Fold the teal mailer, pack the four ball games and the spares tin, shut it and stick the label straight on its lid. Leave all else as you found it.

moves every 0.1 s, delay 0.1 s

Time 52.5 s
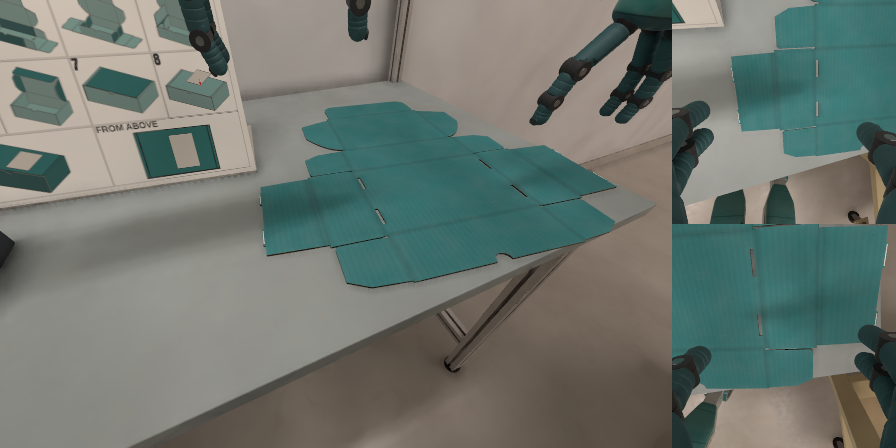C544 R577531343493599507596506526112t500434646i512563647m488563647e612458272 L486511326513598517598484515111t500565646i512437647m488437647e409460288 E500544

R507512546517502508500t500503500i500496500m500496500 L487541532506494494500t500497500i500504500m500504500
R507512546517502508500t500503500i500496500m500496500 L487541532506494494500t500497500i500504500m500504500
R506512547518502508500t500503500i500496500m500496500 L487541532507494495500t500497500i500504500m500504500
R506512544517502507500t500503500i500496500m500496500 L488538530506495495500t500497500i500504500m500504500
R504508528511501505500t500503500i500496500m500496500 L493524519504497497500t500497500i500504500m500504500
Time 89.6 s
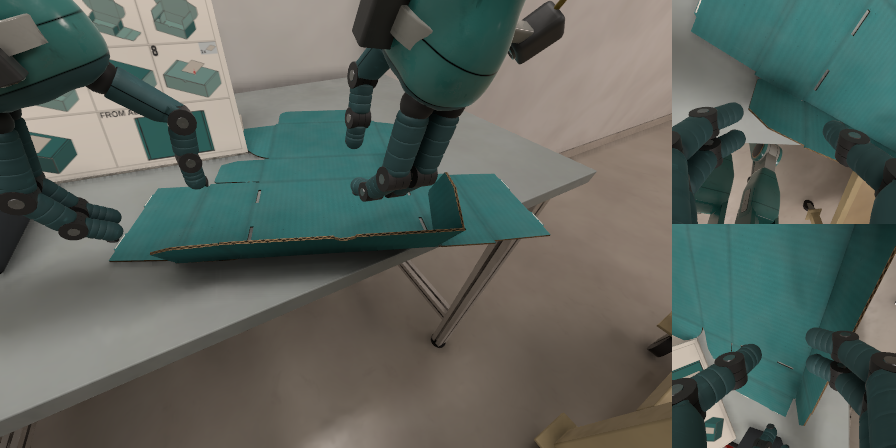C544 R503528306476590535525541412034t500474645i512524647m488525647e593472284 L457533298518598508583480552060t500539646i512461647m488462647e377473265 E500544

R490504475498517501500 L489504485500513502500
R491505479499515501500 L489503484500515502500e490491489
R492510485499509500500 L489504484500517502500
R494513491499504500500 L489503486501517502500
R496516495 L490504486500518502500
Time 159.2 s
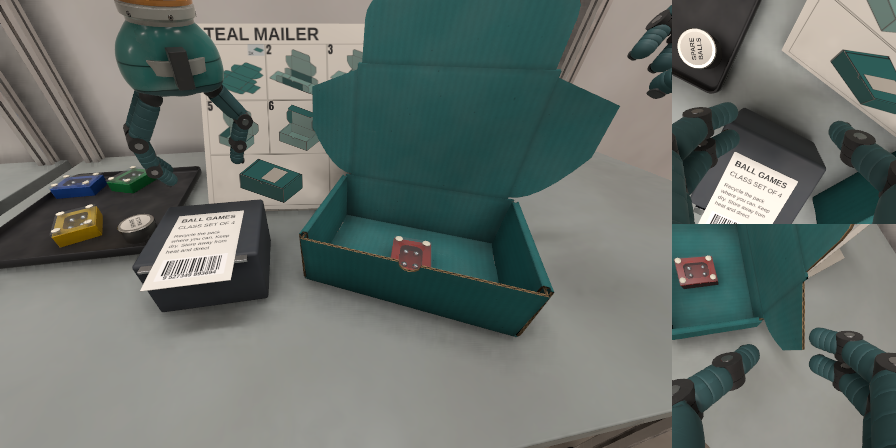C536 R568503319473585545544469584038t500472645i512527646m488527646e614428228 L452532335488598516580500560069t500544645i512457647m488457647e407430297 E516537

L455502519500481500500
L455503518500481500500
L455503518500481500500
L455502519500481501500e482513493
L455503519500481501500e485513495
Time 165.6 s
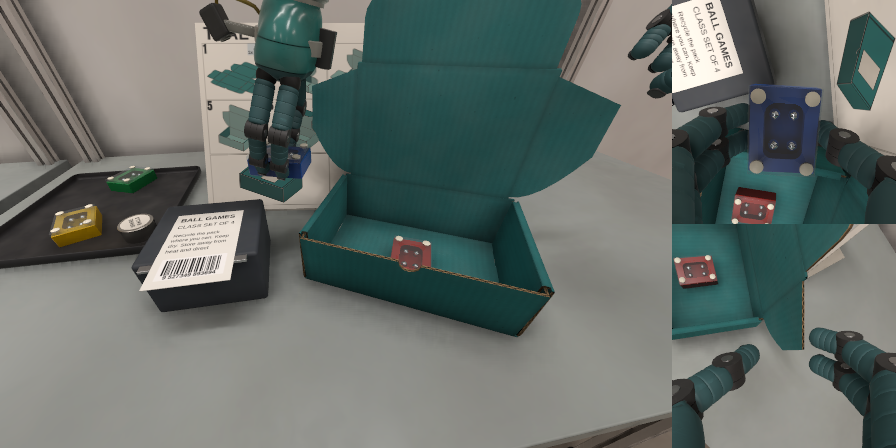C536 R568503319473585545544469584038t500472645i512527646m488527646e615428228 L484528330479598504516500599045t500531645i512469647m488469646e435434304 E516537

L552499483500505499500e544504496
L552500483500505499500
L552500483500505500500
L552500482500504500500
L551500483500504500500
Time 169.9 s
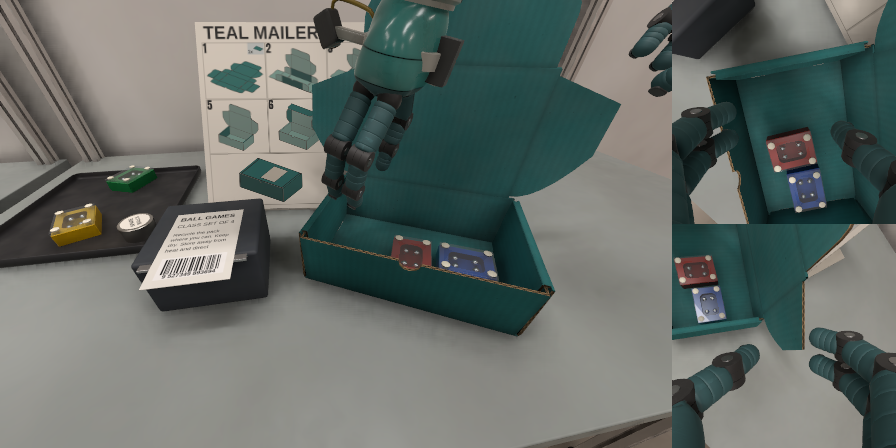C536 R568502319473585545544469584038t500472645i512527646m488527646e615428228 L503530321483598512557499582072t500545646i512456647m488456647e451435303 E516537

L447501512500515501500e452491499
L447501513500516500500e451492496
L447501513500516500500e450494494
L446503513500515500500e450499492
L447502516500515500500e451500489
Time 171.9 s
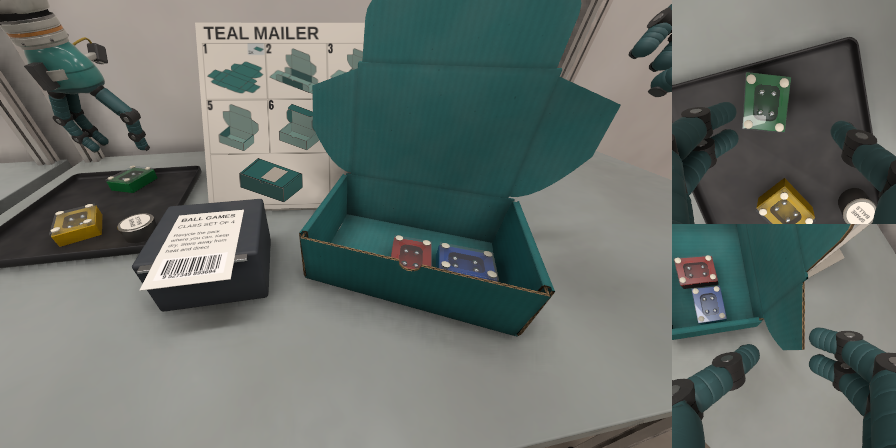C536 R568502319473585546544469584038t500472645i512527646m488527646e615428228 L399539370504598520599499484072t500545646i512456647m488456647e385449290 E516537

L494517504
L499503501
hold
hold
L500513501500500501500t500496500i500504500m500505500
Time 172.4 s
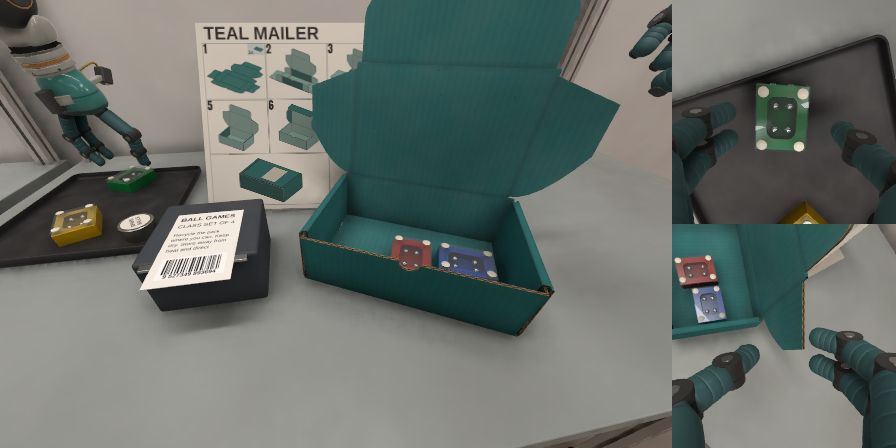C536 R568502319473585546544469584038t500472645i512527646m488527646e615428228 L396546372505598521598500480072t500545646i512456647m488456647e386456293 E516537

L500524501
L500525500t500496500i500504500m500505500
L500517501500501500500t500496500i500505500m500505500
L500509500t500495500i500505500m500505500
Lt500495500i500505500m500505500
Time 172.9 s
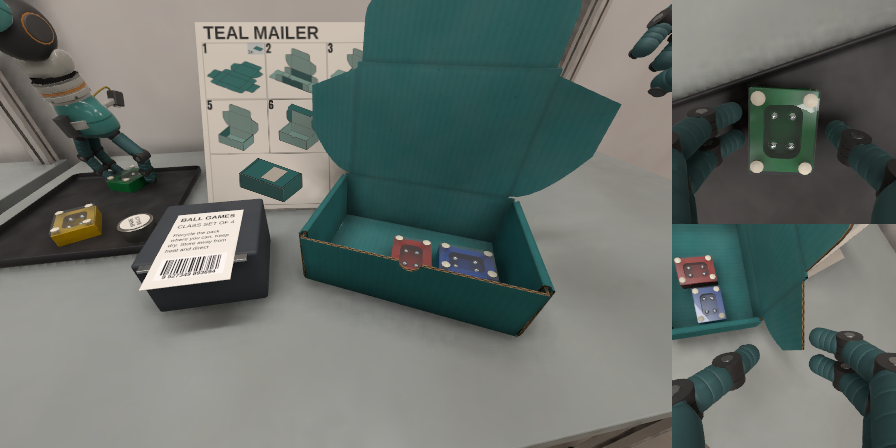C536 R568502319473585545544469584038t500472645i512527646m488527646e615428228 L396556372504598520598500480061t500540646i512461647m488462647e389461295 E516537

Lt500495500i500505500m500505500
Lt500495500i500505500m500505500
Lt500495500i500506500m500505500
Lt500494500i500506500m500505500
Lt500498500i500506500m500506500
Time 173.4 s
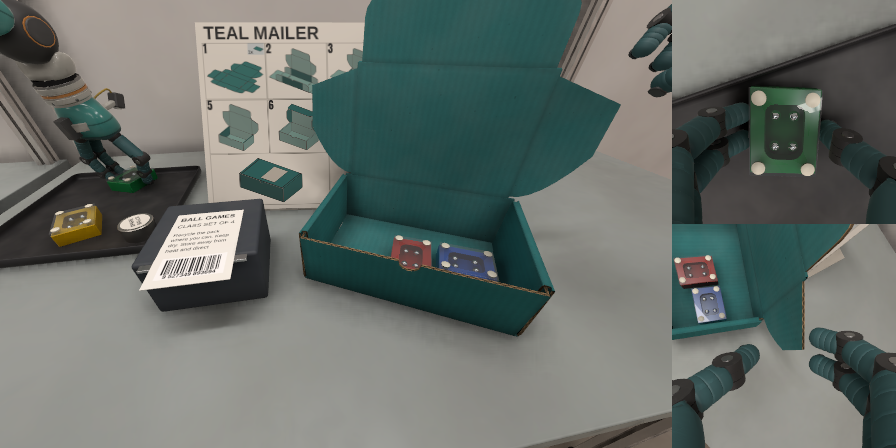C536 R568502319473585545544469584038t500472645i512527646m488527646e615428228 L396556372504598520598500479047t500533646i512468647m488469647e389462295 E516537

Lt500496499i500503499m500503499
L500497500t500491497i500506498m500506498
L500477500t500485496i500509497m500509498e498483498
L501455500t500485496i500510497m500510498
L508446496500503500500i500511498m500511498
L517454488499508500500
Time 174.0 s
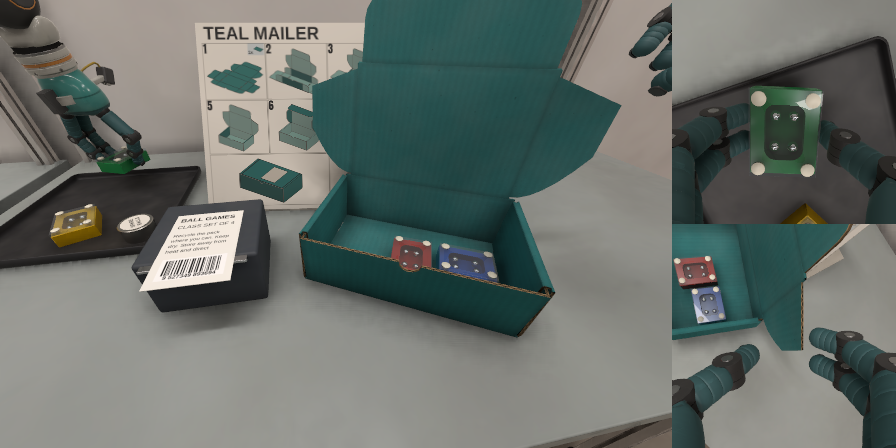C536 R568502319473585546544469584038t500472645i512527646m488527646e615428228 L397543372504598521598500479045t500532645i512469646m488469647e387455293 E516537

L528470482500513500500i500511498
L536485477500517500500
L540494474500519500500
L541496474500520500500
L542497474500520500500e501490498
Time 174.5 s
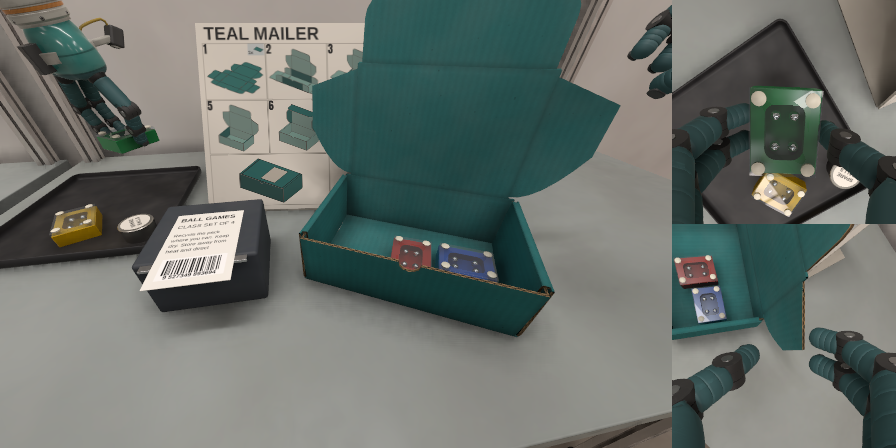C536 R568503319473585545544469584038t500472645i512527646m488527646e614428228 L414532361509598519588501453045t500532645i512469647m488470647e382444287 E516537

L542496474499519500500
L542496474499519500500
L541496474500519499500
L541497474500520499500
L541497474499519500500
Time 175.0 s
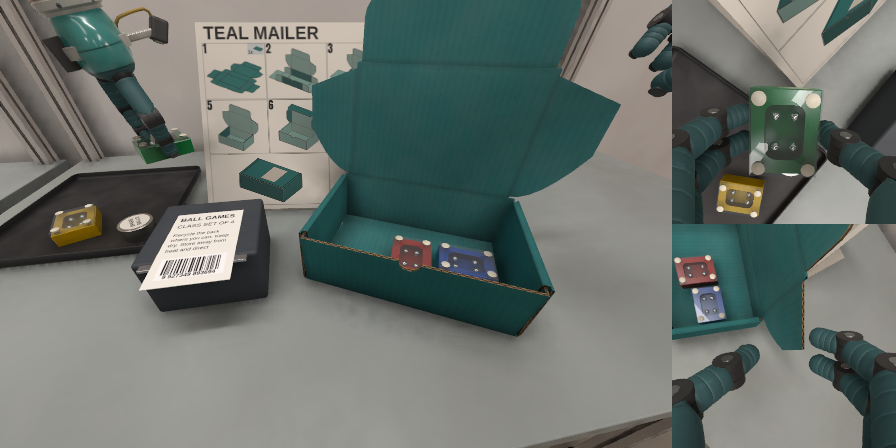C536 R568502319473585545544469584038t500472645i512527646m488527646e615428228 L437530346515598514565501424045t500532645i512469647m488470647e383440286 E516537

L541497475499519500500
L542497476500519500500e515495510
L542497478500519500500e520495513
L543497481500519499500e522498515
L545499484499519499500e526501517
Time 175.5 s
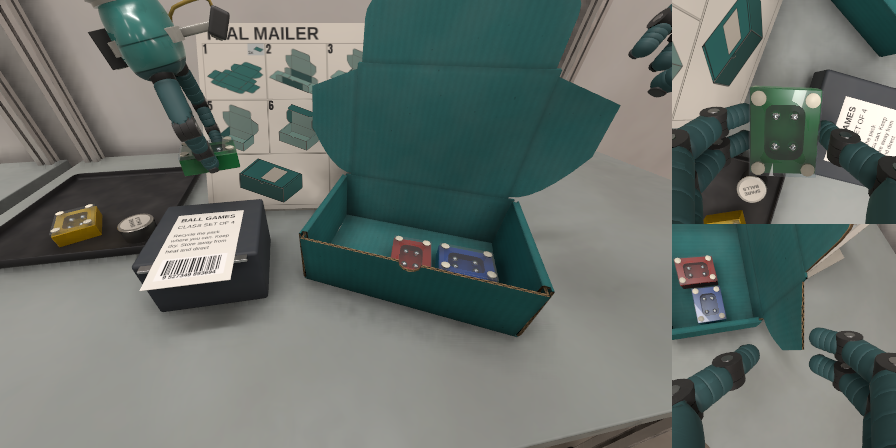C536 R568503319473585545544469584038t500472645i512527646m488527646e615428228 L459528333519598508534501406045t500532645i512469647m488470647e390439291 E516537

L546499487499519500500e530502518
L547498490500520500500e533503517
L546501491500519499500e535505517
L547500493500519499500
L548500493500519500500
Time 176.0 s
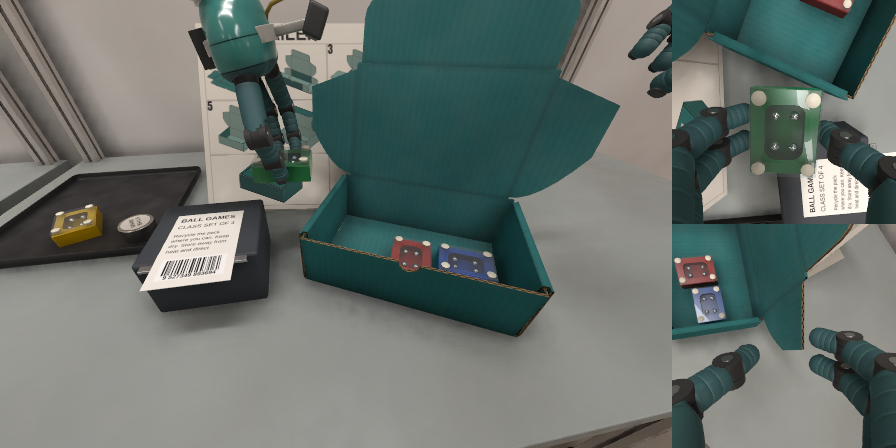C536 R568503319473585545544469584038t500472645i512527646m488527646e614428228 L484528327521598500499500400045t500532645i512469647m488470647e407440301 E516537

L548502493500519500500
L546508493500518499500
L532526495500513499500
L517544497500507500500e524526507
L507554499500503500500e518529505
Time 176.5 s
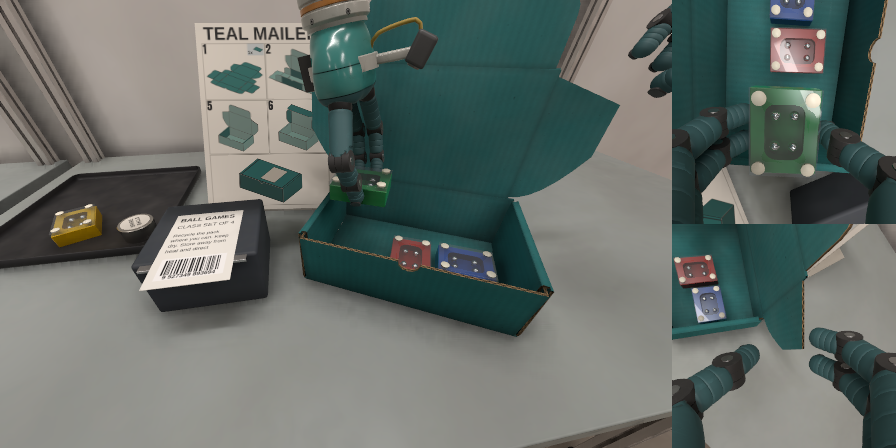C536 R568503319473585545544469584038t500472645i512527646m488527646e614428228 L506536323520598493469500405045t500532645i512469647m488470647e427447307 E516537

L502552500
L499537500
L499520500
L500507501
L500503500
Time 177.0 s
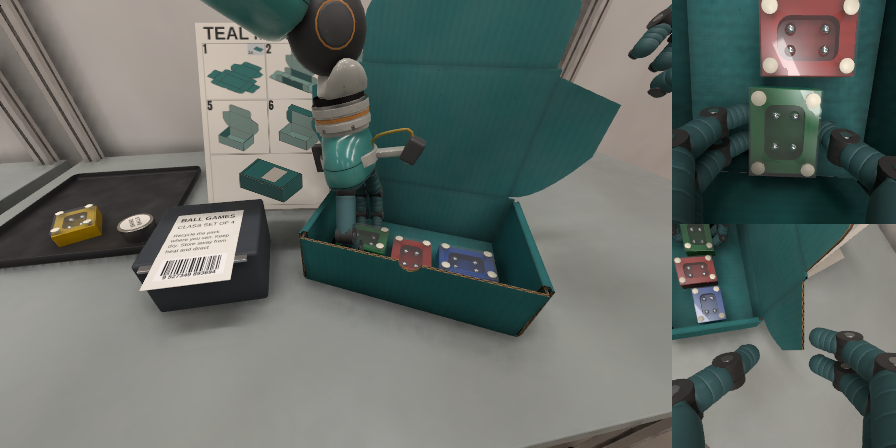C536 R568503319473585546544469584038t500472645i512527646m488527646e615428228 L507556323520598493467500406045t500532645i512469647m488470647e433460309 E516537

hold
hold
L499498500t500490498i500508498m500508498
L500493500t500497500i500503500m500503500
L500474500t500501500i500499500m500499500
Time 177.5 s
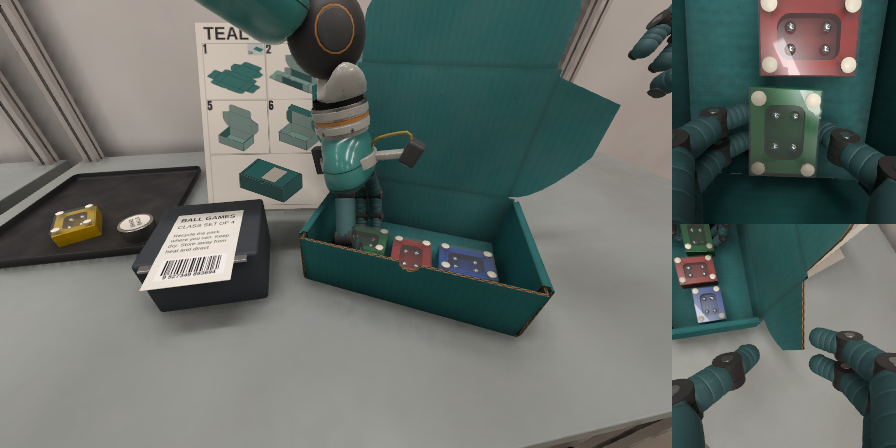C536 R568503319473585545544469584038t500472645i512527646m488527646e615428228 L507556323520598493467500405045t500532645i512469647m488470647e433461309 E516537

L500455500t500502500i500498500m500498500
L499445500t500503500i500497500m500497500
L495447499500498500500t500504500i500496500m500496500e487467495
L480461502500492499500t500508500i500492500m500491500e475471492
L464476504500486498500
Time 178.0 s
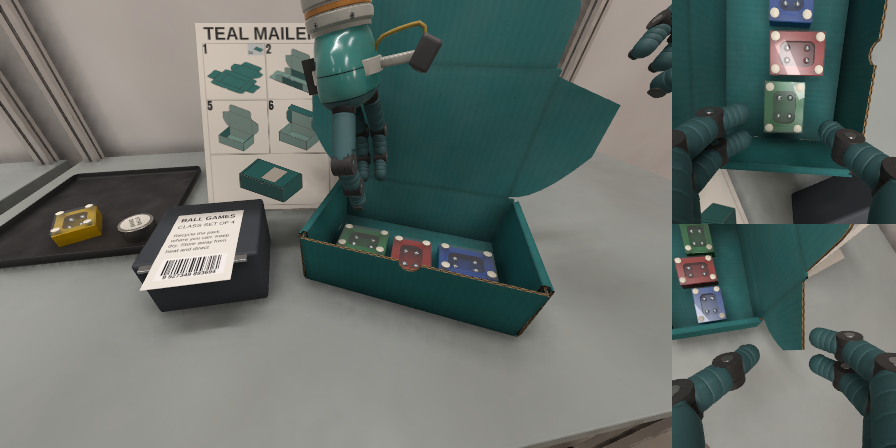C536 R568503319473585545544469584038t500472645i512527646m488527646e614428228 L506532323520598495470501405053t500536646i512466647m488466647e428447307 E516537

L455489504500483497500
L452497504500482497500m500498500
L452501505501481497500
L453502505501481498500e459495481
L453503505500481498500e461496479
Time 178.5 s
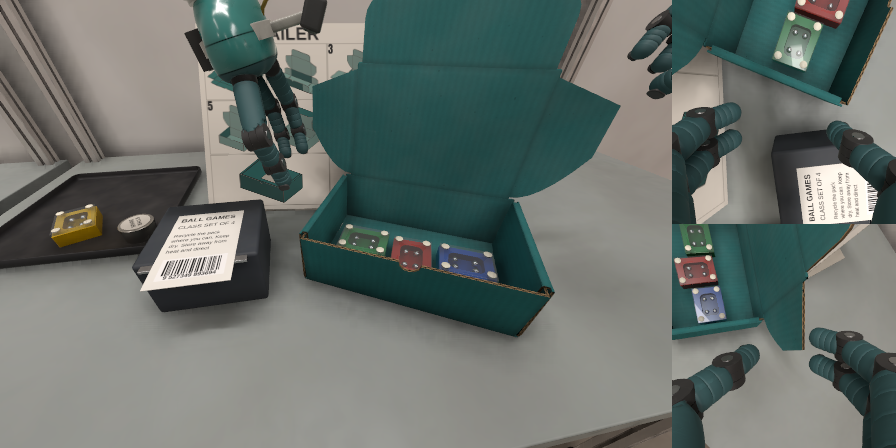C536 R568503319473585545544469584038t500472645i512527646m488527646e614428228 L481528326526596504503503400065t500542646i512460647m488459647e404441300 E516537

L452503505500481497500e462497476
L452503504501482497500
L452504504501482498500
L453505504500481498500
L453505505501481497500
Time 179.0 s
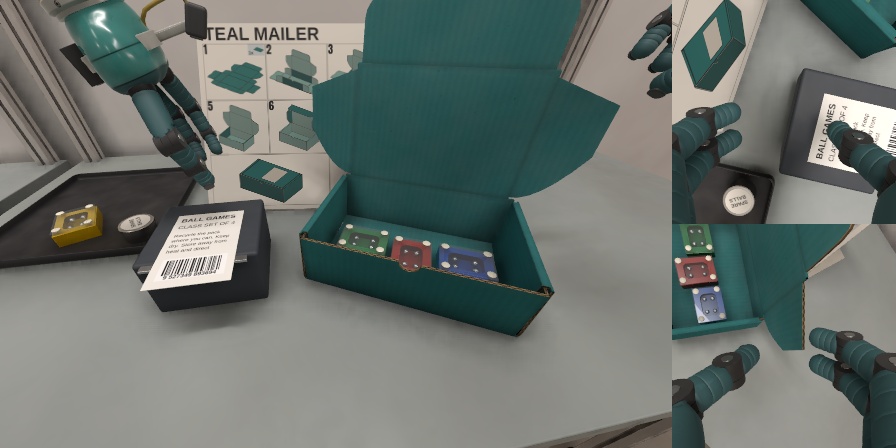C536 R568503319473585545544469584038t500472645i512527646m488527646e615428228 L455530329528595514537503407065t500542646i512460647m488459647e384440287 E516537

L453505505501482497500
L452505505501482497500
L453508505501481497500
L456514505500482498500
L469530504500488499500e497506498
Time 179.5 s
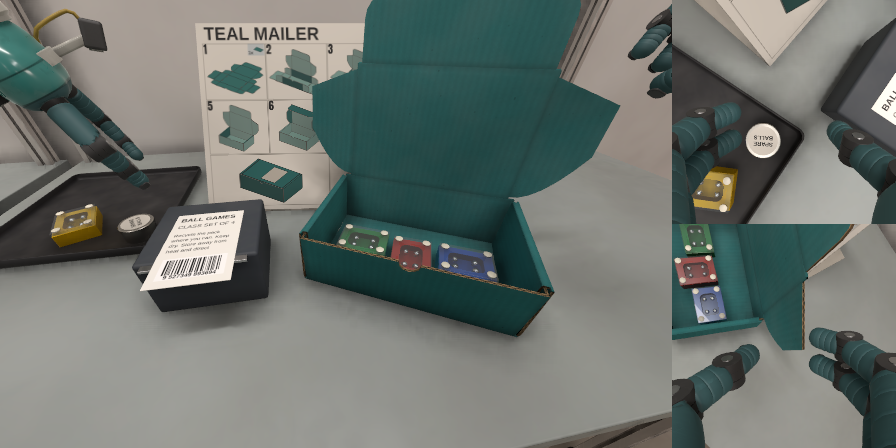C536 R568503319473585546544469584038t500472645i512527646m488527646e615428228 L429533332527593525567501426065t500542646i512460647m488459647e369442271 E516537

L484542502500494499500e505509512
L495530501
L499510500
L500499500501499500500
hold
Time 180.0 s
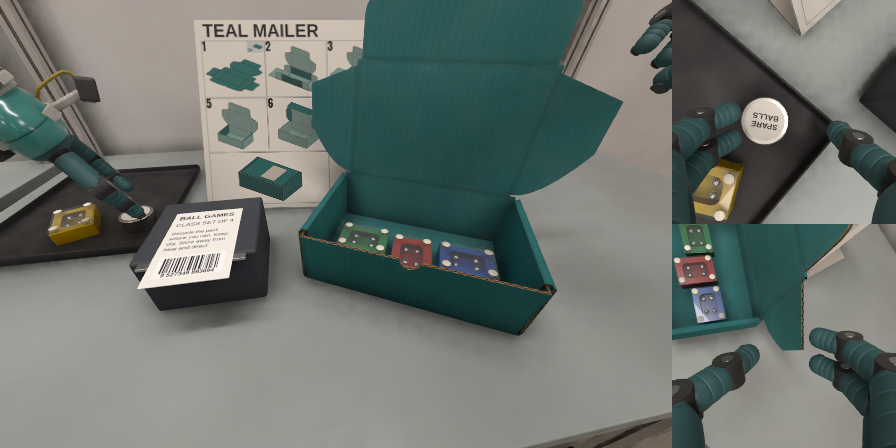C536 R568502319473585546544469584038t500472645i512527646m488527646e615427228 L423545333526593527573500432065t500542646i512460647m488459647e369444272 E516537

hold
L496501512
L492501523500501501500
L491500527
L491500526
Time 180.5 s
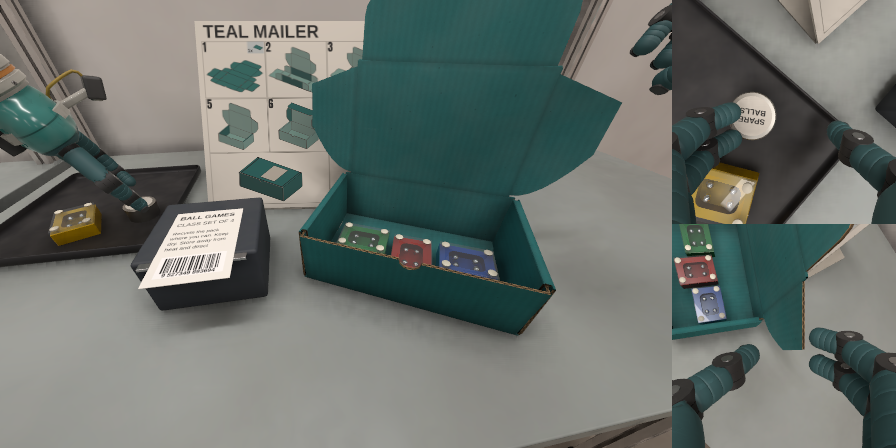C536 R568502319473585545544469584038t500472645i512527646m488527646e615427228 L421546339525593528573500432065t500542646i512460647m488459647e370444274 E516537

L494500516
L498500505
L500500500500500500500
hold
hold
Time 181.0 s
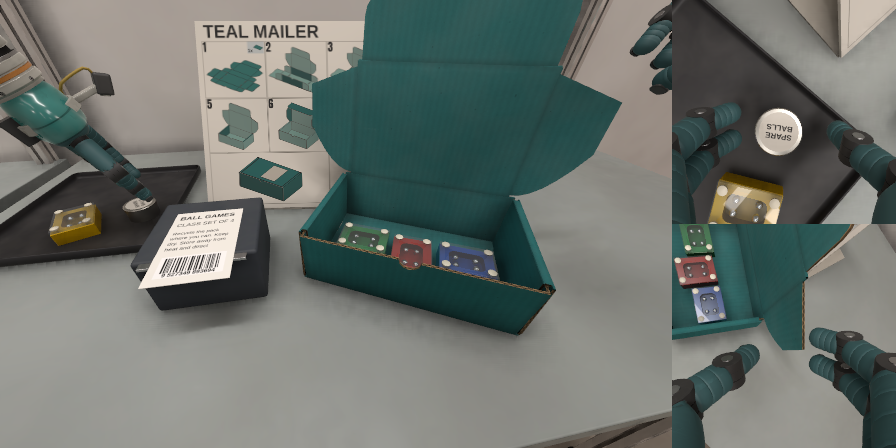C536 R568502319473585545544469584038t500472645i512527646m488527646e615427229 L419546344525593527573500432065t500542646i512460647m488459647e372446277 E516537

L497511500t500496500i500504500m500504500
L494522499t500495500i500505500m500505500
L495523499t500495500i500505500m500505500
L498517500500499499500t500495500i500505500m500505500
L500510500t500495500i500505500m500505500
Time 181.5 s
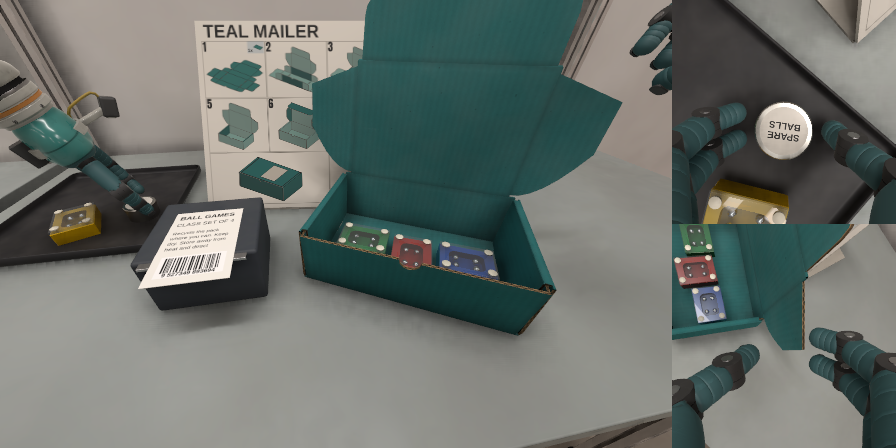C536 R568502319473585545544469584038t500472645i512527646m488527646e615427228 L417553344525593527573500432056t500538646i512464647m488464647e373449279 E516537

Lt500495500i500505500m500505500
Lt500495500i500505500m500505500
Lt500495500i500506500m500505500
Lt500495500i500506500m500506500
Lt500495500i500506500m500506500
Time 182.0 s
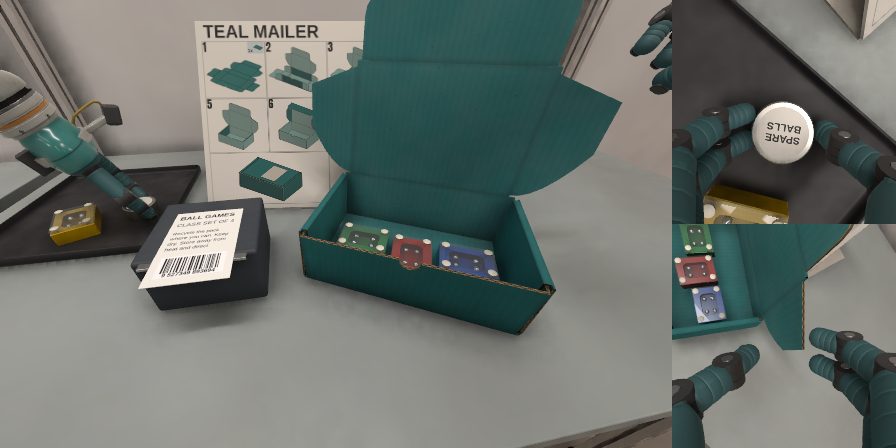C536 R568502319473585545544469584038t500472645i512527646m488527646e615427228 L417555344526593527574500432042t500530646i512471647m488470647e374450280 E516537

Lt500498499i500501499m500501499
Lt500493498i500504498m500504498
L500497500t500488497i500508498m500508498
L500478500t500486496i500511497m500511497
L502458499
L513454496500499500500t500487496e494480485
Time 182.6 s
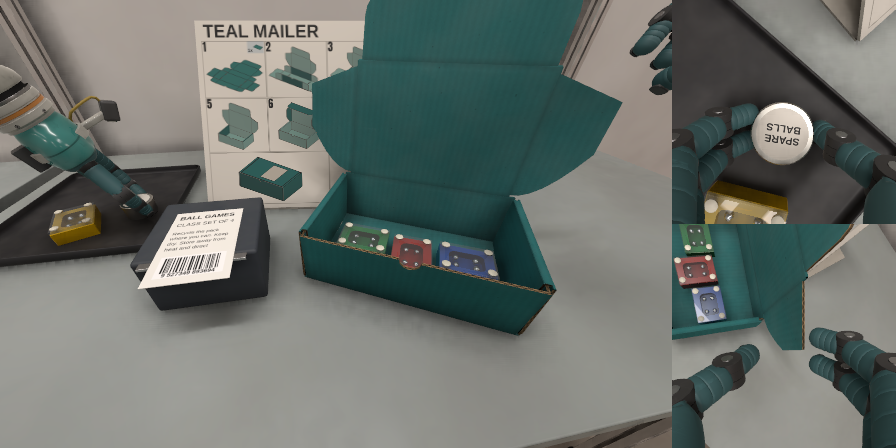C536 R568502319473585545544469584038t500472645i512527646m488527646e615427228 L417551344526593527574500432038t500528645i512473646m488472646e373448278 E516537

L525462492500497500500m500511498e500483493
L538476489500495501500
L546489486500494501500
L550493486500494500500
L551493486500494499500
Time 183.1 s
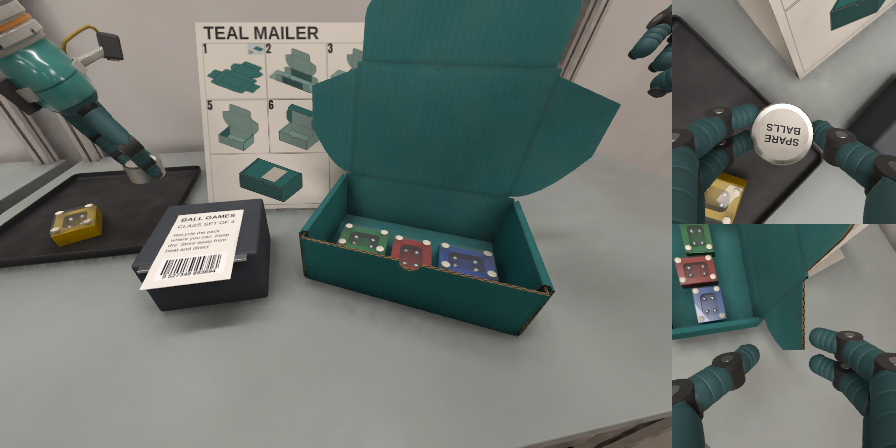C536 R568503319473585545544469584038t500472645i512527646m488527646e615428229 L432535339523593529578501437038t500528645i512473646m488472647e373441277 E516537

L552494486500494499500e525496525
L552495487500493500500
L552496491499493500500
L552497494500494500500
L552498498500494500500e544501528
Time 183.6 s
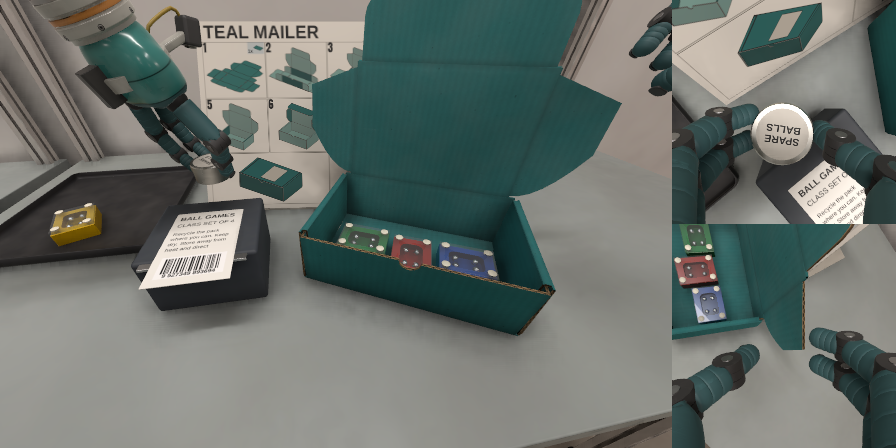C536 R568502319473585545544469584038t500472645i512527646m488527646e615428228 L460532333520593532585500447038t500528645i512473646m488472647e387440290 E516537

L552499500500494499500e547501525
L553499502500494499500
L552501503500494500500
L553500504500494500500
L552500503500495500500e552505512
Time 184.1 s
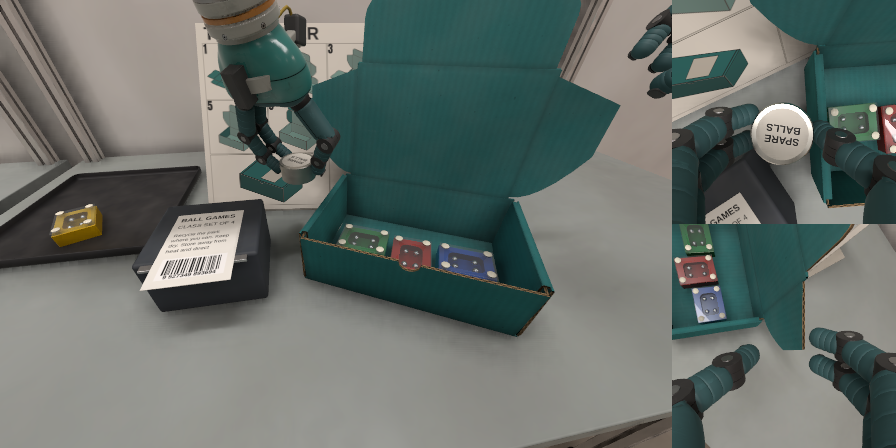C536 R568503319473585545544469584038t500472645i512527646m488527646e614428228 L488532333516593534590500457038t500528645i512473646m488472647e413442304 E516537

L552501503500495500500e552505508
L550504503500495499500e550509505
L539519502500495499500
L524537502
L511548501
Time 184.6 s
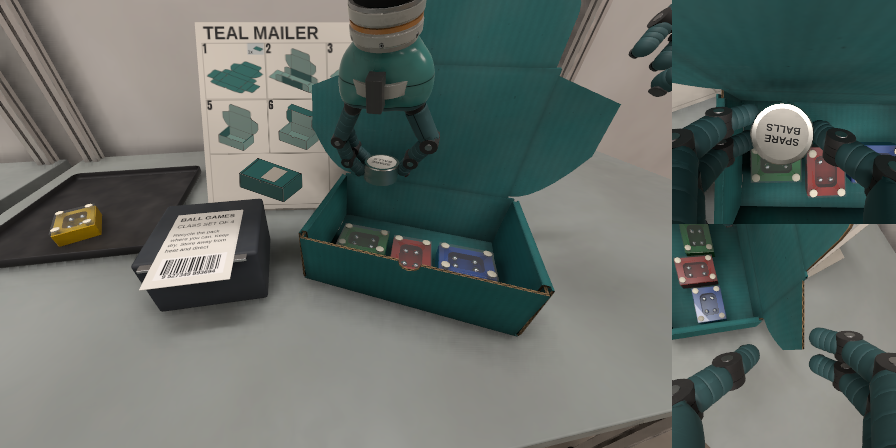C536 R568502319473585545544469584038t500472645i512527646m488527646e614428229 L515535334513593535594500466038t500528645i512473646m488472647e440447308 E516537

L503549500
L499536500
L499519500
L499508499
hold
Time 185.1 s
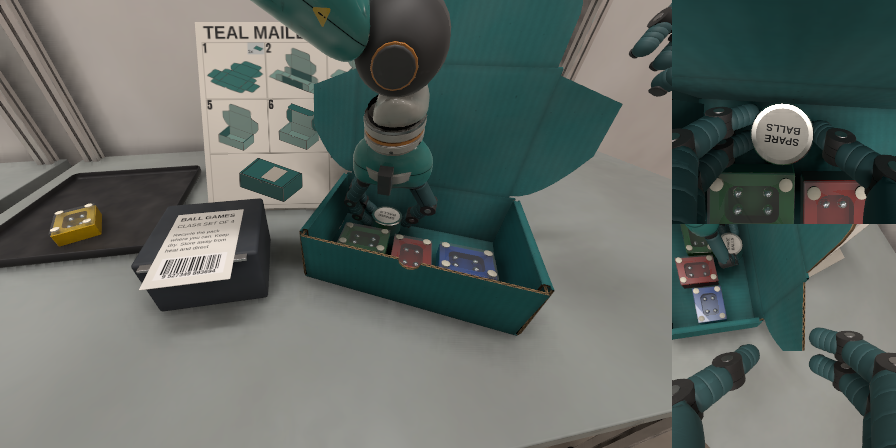C536 R568502319473585545544469584038t500472645i512527646m488527646e615428228 L518555334513593535594500466038t500528645i512473646m488472647e446462308 E516537

L499501500500499500500
hold
hold
L500499500t500490497i500508498m500508498
L500495500t500497499i500503499m500503499
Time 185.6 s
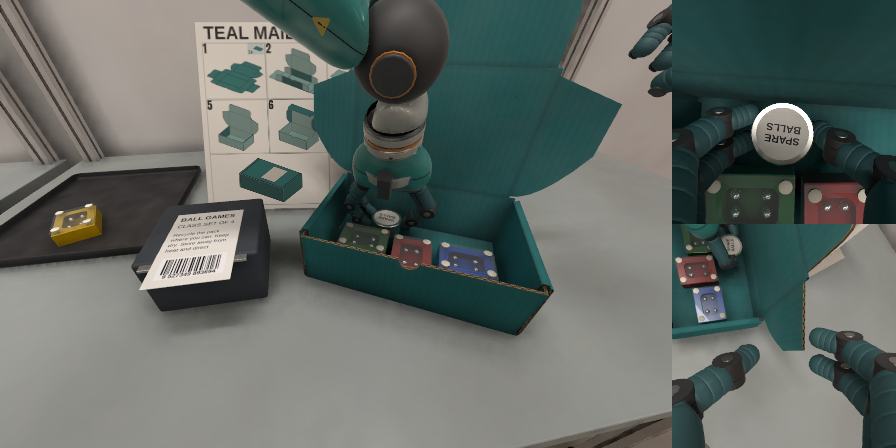C536 R568502319473585545544469584038t500472645i512527646m488527646e615428228 L517556334513593535594500467038t500528645i512473646m488472647e446462308 E516537

L500475500t500501500i500499500m500499500
L500454500t500502500i500498500m500498500e493467499
L501444500t500503500i500497500m500497500
L497447499500501501500t500504500i500496500m500496500
L481461500500503501500t500512500i500488500m500488500
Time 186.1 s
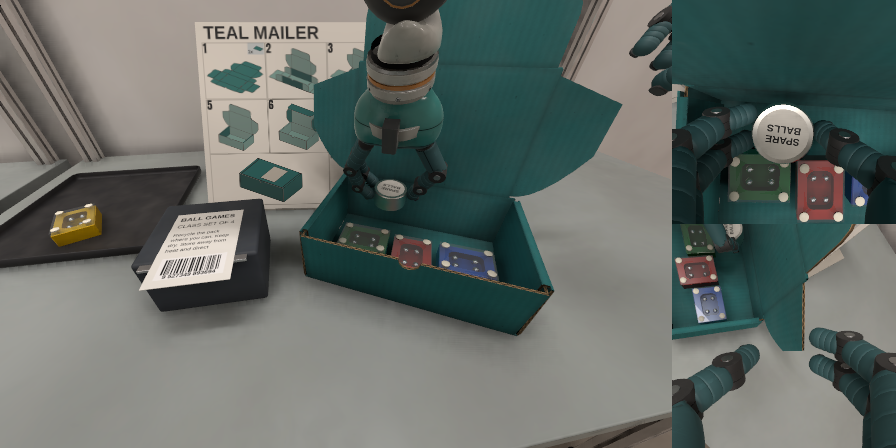C536 R568502319473585546544469584038t500472645i512527646m488527646e615428228 L517540334513593536594500467043t500531645i512471646m488470647e443451308 E516537

L464476501500505500500t500519500i500480500m500481500
L451490500500507500500t500518500i500481500m500482500
L446496500500508500500e445490491
L444500500500508500500e444493487
L445501500500508500500e445495483
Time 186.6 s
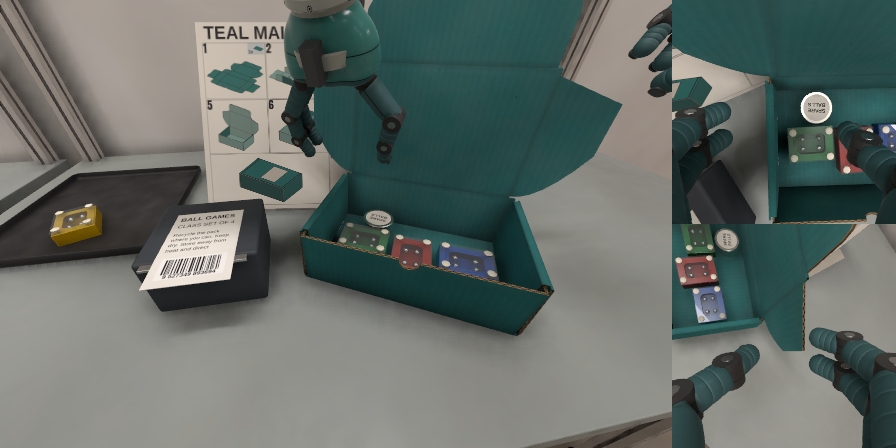C536 R568503319473585545544469584038t500472645i512527646m488527646e615428228 L498528334516592535591500458083t500551645i512451647m488450647e421441305 E516537

L445503499499508500500e447498480
L444502500500508500500e448498476
L445503500500508500500e451499472
L445503500500509500500e454499469
L445502500500508500500
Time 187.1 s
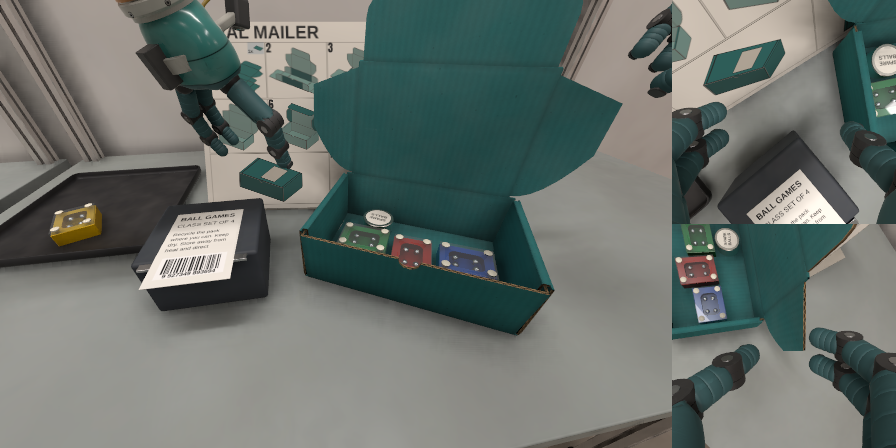C536 R568503319473585545544469584038t500472645i512527646m488527646e615428228 L468528334521592532583500444086t500553645i512449646m488449647e392440293 E516537

L445505499500508501500
L444503501500508500500
L444503500500509500500
L444504500500509500500
L445504500500508500500
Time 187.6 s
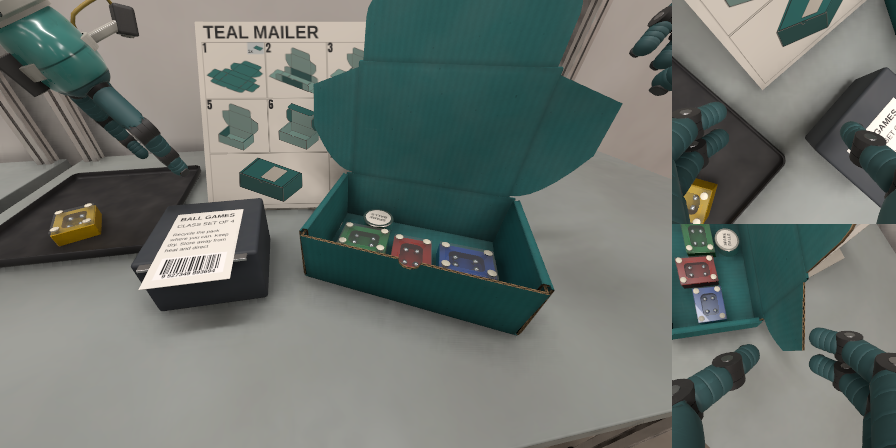C536 R568502319473585545544469584038t500472645i512527646m488527646e615428228 L438530334527592528573500432086t500553645i512449646m488449647e372440274 E516537

L445504500500508500500
L445504500500509501500
L445507500500509501500
L450513500500508500500
L466529501500506500500
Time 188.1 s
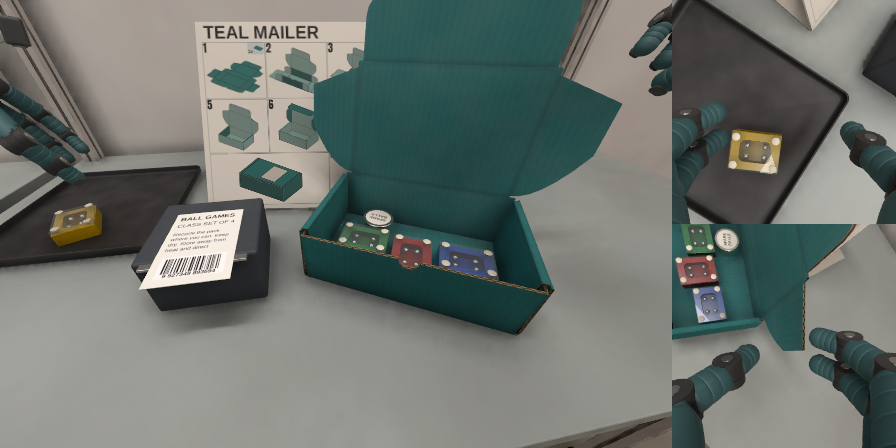C536 R568502319473585545544469584038t500472645i512527646m488527646e615428228 L408532334530592524563500422086t500553645i512449646m488449647e363442260 E516537

L483541501
L494530500
L498510500
L500500500501500500500
hold
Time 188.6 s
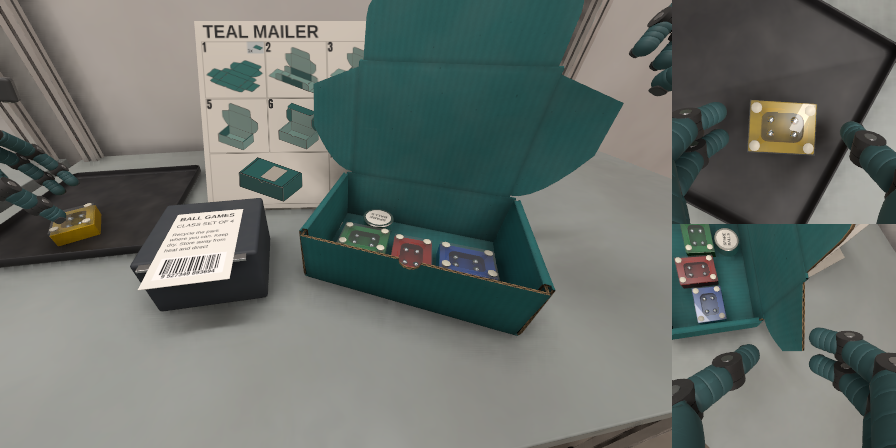C536 R568502319473585545544469584038t500472645i512527646m488527646e615428228 L398546334532592523558500419086t500553645i512449646m488449647e364445263 E516537

hold
L500512500500501500500t500492500i500505500m500504500e503501508
L500522500i500506500m500505500
L500523501500501500500
L499519500t500499500i500505500m500505500
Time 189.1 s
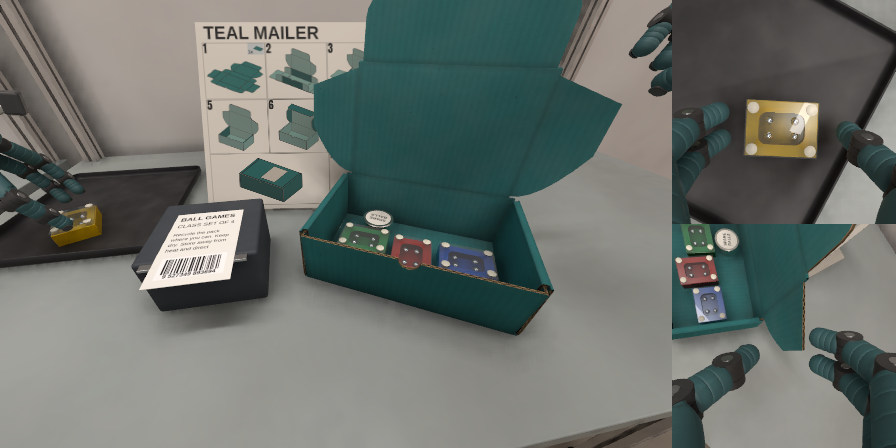C536 R568502319473585546544469584038t500472645i512527646m488527646e615428228 L398550334532592523557500418078t500547645i512452646m488451647e365446267 E516537

L500510500i500505500m500505500
Lt500500501i500505500m500505500
Lt500498500i500505500m500505500
Lt500497500i500505500m500505500
Lt500496499i500505500m500505500
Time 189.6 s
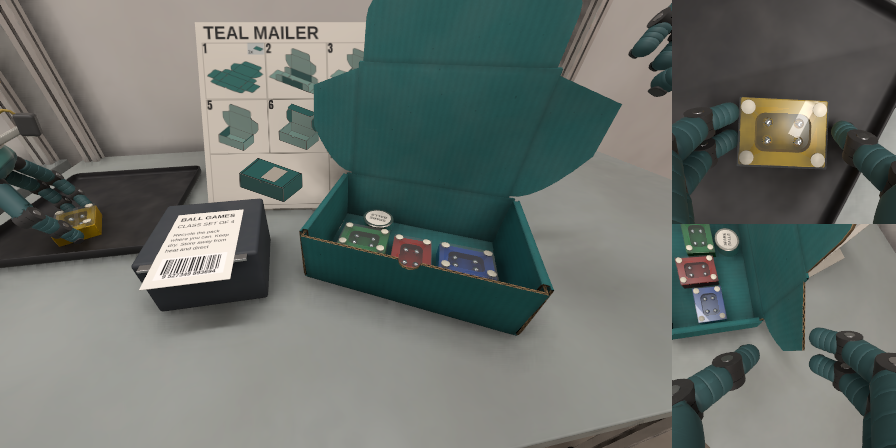C536 R568502319473585545544469584038t500472645i512527646m488527646e615428228 L398555334532592522557500418069t500545646i512459646m488458647e366448269 E516537

Lt500495500i500505500m500505500
Lt500495500i500505500m500505500
Lt500500501i500500501m500501500
Lt500495500i500503500m500503500
Lt500489499i500508499m500507499
L500500499t500485497i500511498m500510498
L499500499500499500500m500511498
Lt500486498i500512498m500512498
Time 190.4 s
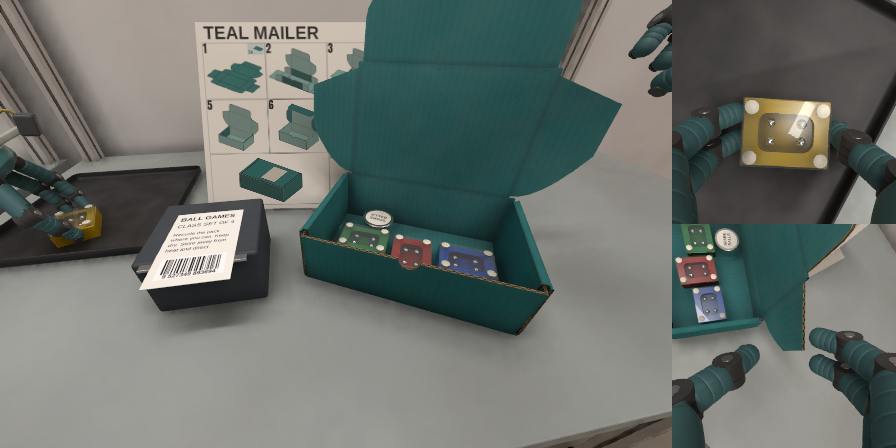C536 R568502319473585545544469584038t500472645i512527646m488527646e615428228 L398555334532592522557500418060t500541646i512463647m488463647e366448269 E516537

L500499500
hold
L500496500
L500477500
L501456500
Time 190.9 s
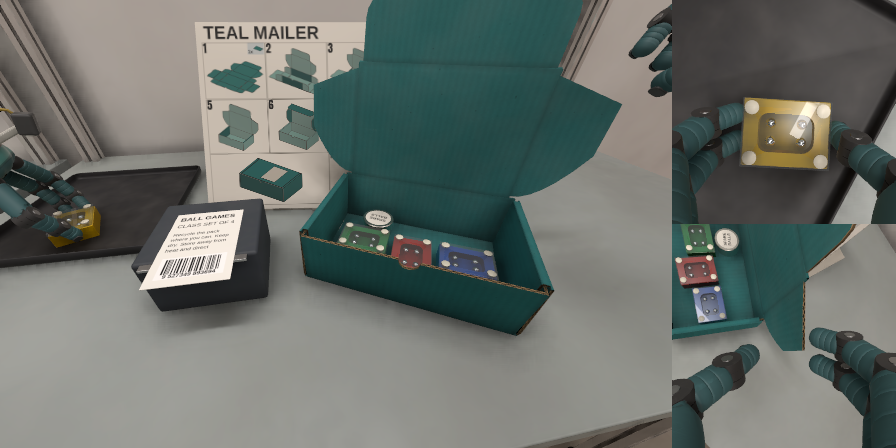C536 R568502319473585545544469584038t500472645i512527646m488527646e615428228 L398555334532592523558500418060t500540645i512464647m488463646e366448268 E516537

L509449499500499500500
L520454498500498500500
L536471499499496500500
L548486499499494500500
L555494499500493500500
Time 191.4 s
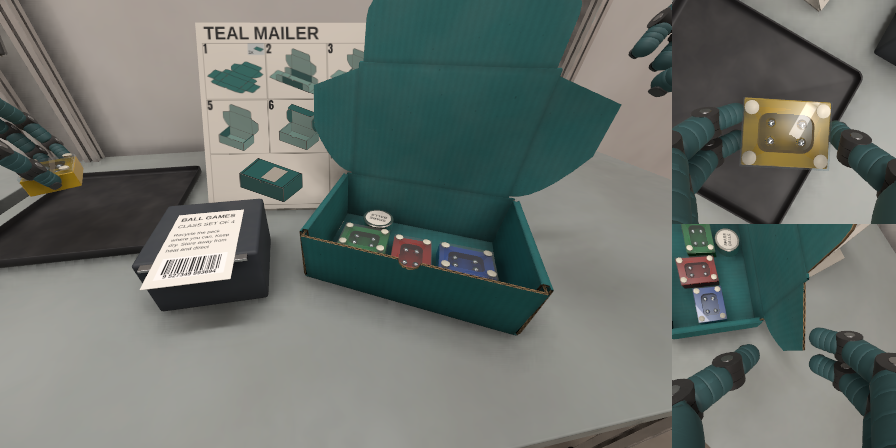C536 R568502319473585546544469584038t500472645i512527646m488527646e615428229 L406533334531592524561500421059t500540645i512464647m488463646e363442259 E516537

L556496498500493500500e512496525
L556496497500493500500e518494529
L555496498500492499500
L554498497500492499500
L555496498500493500500
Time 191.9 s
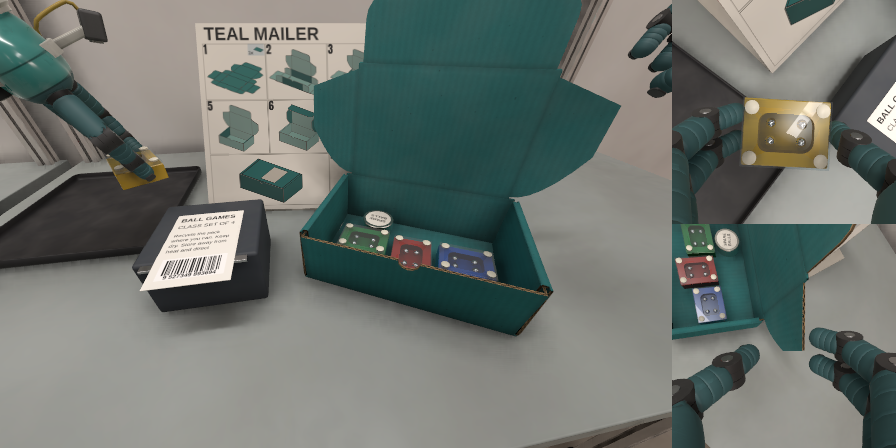C536 R568503319473585545544469584038t500472645i512527646m488527646e614428229 L436531332528592527570500429059t500540645i512464647m488463646e371440273 E516537

L555496498500493500500
L556496498500492499500e538497535
L555496497500492499500e541497533
L555496498500493500500e545499532
L555498498500493500500e548501529
